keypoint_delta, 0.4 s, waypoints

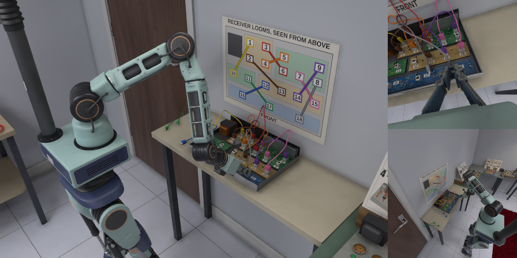R 140 936 1122, 53 71 47, 66 0 -75, 12. Base. Camera 991, -3 55 84, 100 6 0

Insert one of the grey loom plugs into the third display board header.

R500508501507502491491503508 B500500500
